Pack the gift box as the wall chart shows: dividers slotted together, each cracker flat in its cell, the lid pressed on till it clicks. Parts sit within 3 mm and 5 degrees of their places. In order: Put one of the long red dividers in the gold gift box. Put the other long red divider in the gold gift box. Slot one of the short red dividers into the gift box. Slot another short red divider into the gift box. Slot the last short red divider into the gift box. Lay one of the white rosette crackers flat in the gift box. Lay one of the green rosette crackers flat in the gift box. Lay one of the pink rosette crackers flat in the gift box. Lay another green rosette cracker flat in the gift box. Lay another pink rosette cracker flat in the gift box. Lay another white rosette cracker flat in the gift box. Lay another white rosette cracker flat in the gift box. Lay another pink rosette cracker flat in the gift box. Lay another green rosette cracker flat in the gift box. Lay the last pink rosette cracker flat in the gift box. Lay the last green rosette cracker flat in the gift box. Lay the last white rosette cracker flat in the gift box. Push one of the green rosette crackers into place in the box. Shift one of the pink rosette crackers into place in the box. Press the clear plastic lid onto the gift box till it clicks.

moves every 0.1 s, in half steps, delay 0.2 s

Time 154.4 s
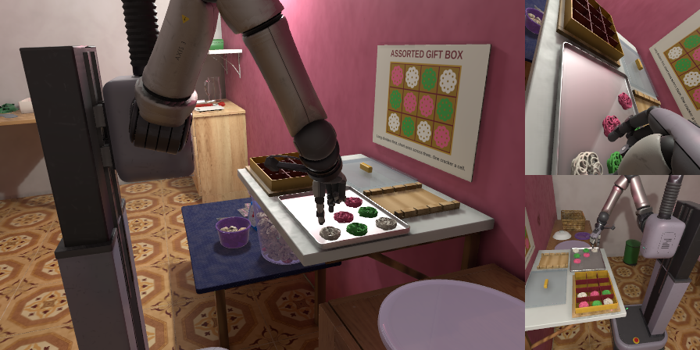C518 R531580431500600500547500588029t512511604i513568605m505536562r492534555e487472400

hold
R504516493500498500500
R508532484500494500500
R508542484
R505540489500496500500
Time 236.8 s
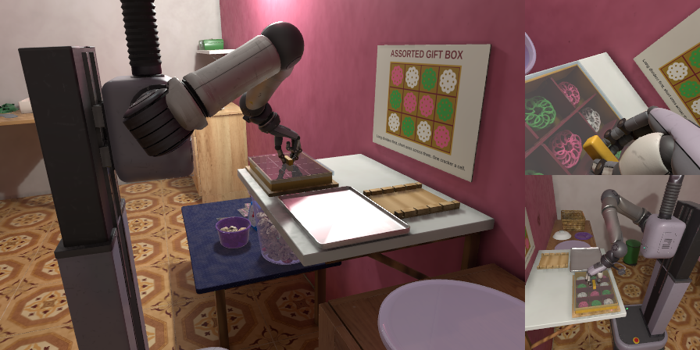C518 R517579525504600500595496530009t513527604i519548605m506548605r492536547e512500454

R500504500
R500500500
R500494500
R499492502
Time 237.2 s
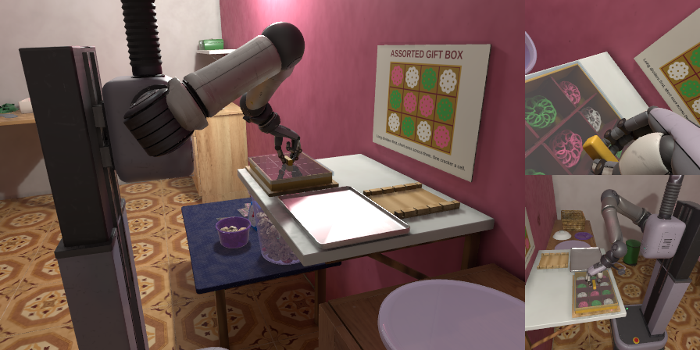C518 R517579525504600500595496530009t513527604i519548605m506548605r492536547e512500454

R499490502
hold
hold
hold
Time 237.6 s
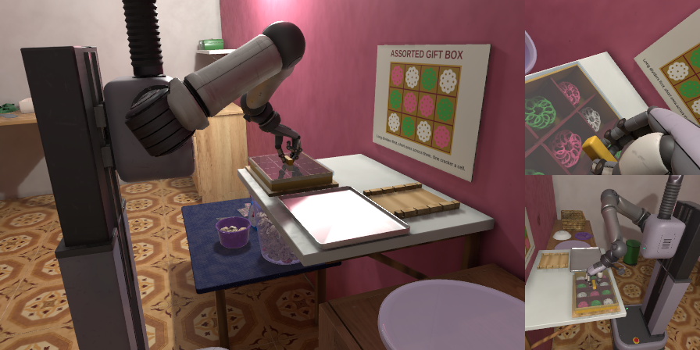C518 R518579525503600499595497530009t513527604i519549605m506548606r492536547e512499454

hold
R498500499
R498504499
R498506499
R498504499t501511497i499495498m499494497
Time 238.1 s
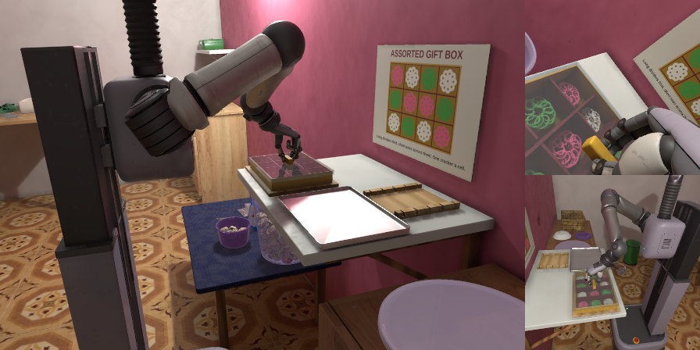C518 R518578525504600500595497530009t513527604i519549605m506548606r492536547e511499454

Rt500504499i500498499m500498499
Rt500499500i500501500m500501500
R498502499t500498500i500502500m500502500
Rt500497500i500503500m500503500
Rt500496500i500504500m500504500
Rt500494500i500508500m500509500r500499504
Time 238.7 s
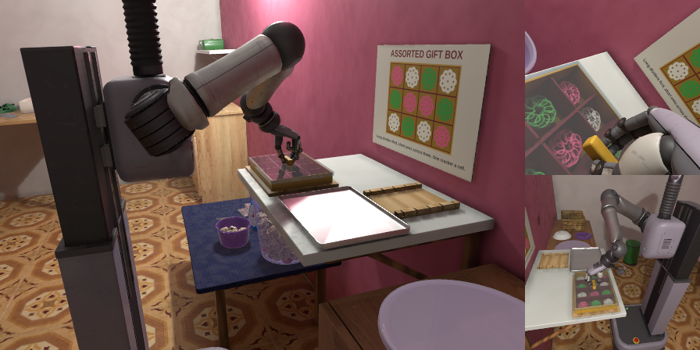C518 R518579525504600500595497530013t513525604i520551605m505550606r492536547e512499454

Rt500493500m500507500r500498505
Rt500494500r500498506
R499500502t500495500r500499505
hold
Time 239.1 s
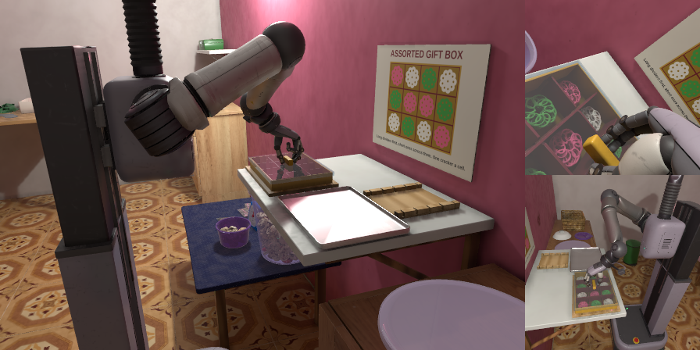C518 R518579525504600500595497530026t513520604i520558605m505558606r492534551e512500454

Rr500500502
R498498499
R498488499r500500501
R498474499t501493501i500505500m500505500
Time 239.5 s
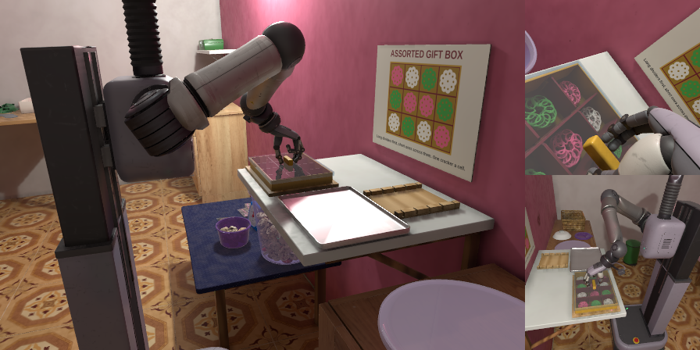C518 R518579525504600500595497530029t512517604i520559605m505559606r492533555e512500454

R496454498t500490500i500512500m500512499
R494438495t500493500
R487420485
R482410478m500502500
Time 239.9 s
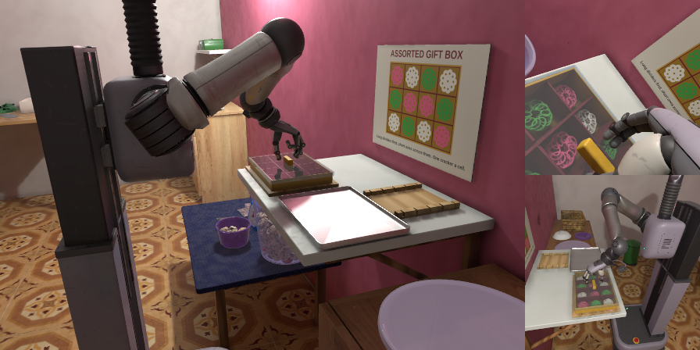C518 R517575525504600500595497530044t513510605i520566606m506566605r492534555e511498453

R477408473e491460455
R476418472
R478432476
R482450482
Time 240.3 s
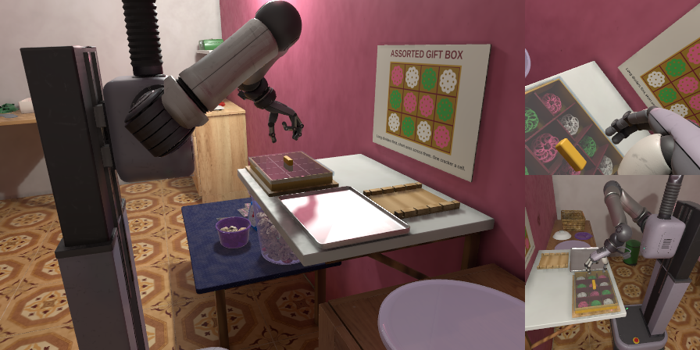C518 R514558521504600500595496530050t512508604i520571605m506570605r492534555e509489445

R487468489
hold
hold
hold
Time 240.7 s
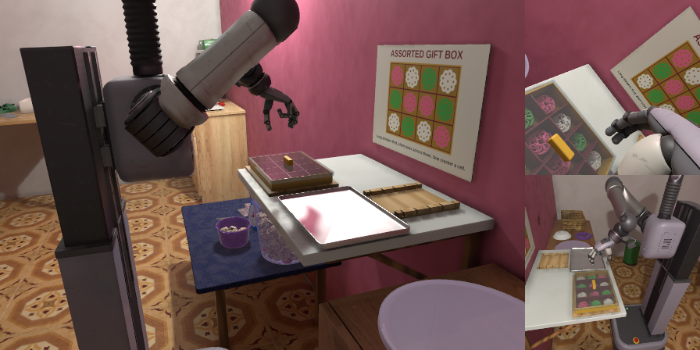C518 R512552518504600500595497530050t512508604i520571605m506570605r492534555e508487442

hold
hold
hold
hold
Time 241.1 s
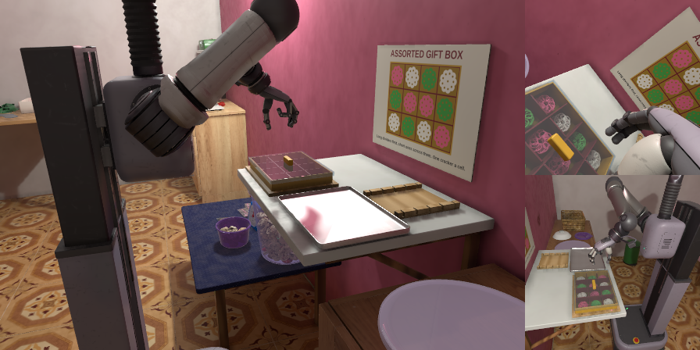C518 R512552518504600500595497530050t512508604i520571605m506570605r492534555e508486441

hold
hold
hold
hold
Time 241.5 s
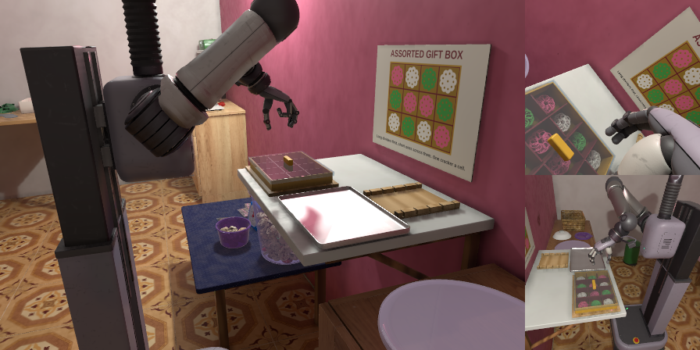C518 R512552518504600500595497530050t512508604i520571605m506570605r492534555e508486441

done
